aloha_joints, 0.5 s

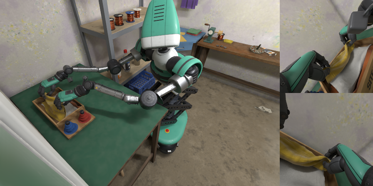R joints 80 11 -8 49 26 -44 -14, 869 -249 858, 49 7 -87, 86 13 50, 0, tips 16 42 122, 21 57 125, 4 58 125, -13 53 122, -28 55 110. L joints 93 2 -63 58 19 -48 46, 797 -85 880, 49 -13 -86, -83 23 -50, 0, tips 16 -43 122, 22 -56 125, 4 -55 124, -13 -52 121, -27 -54 109. Torso joints 106. Base. Camera 713 631 1488, -40 -62 -68, -84 55 -1
[1.622, 0.039, -1.092, 1.016, 0.334, -0.843, 0.794, 0.00, 0.016, -0.043, 0.122, 0.022, -0.056, 0.125, 0.004, -0.055, 0.124, -0.013, -0.052, 0.121, -0.027, -0.054, 0.109, 1.398, 0.200, -0.141, 0.859, 0.462, -0.767, -0.241, 0.00, 0.016, 0.042, 0.122, 0.021, 0.057, 0.125, 0.004, 0.058, 0.125, -0.013, 0.053, 0.122, -0.028, 0.055, 0.110, 0.106, 0.000, 0.000, 0.000]

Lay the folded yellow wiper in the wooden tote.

[1.624, 0.034, -1.092, 1.016, 0.350, -0.864, 0.782, 0.00, 0.017, -0.052, 0.118, 0.021, -0.048, 0.122, 0.004, -0.054, 0.123, -0.013, -0.053, 0.121, -0.027, -0.054, 0.110, 1.395, 0.204, -0.142, 0.868, 0.463, -0.797, -0.238, 0.00, 0.017, 0.052, 0.118, 0.021, 0.049, 0.122, 0.004, 0.054, 0.123, -0.013, 0.054, 0.122, -0.028, 0.055, 0.110, 0.106, 0.000, 0.000, 0.000]
